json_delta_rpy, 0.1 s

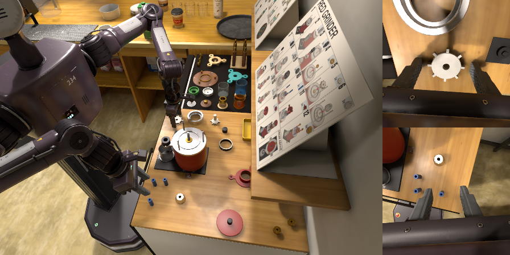R 464 -120 200, 30 19 -93, 54 -84 0, 43. L 336 307 13, 0 0 -100, 16 -99 0, 77. Base. Camera 777 -353 856, -32 57 -76, 91 41 -7

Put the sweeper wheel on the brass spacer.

{"left": {"grip": 0.34}}
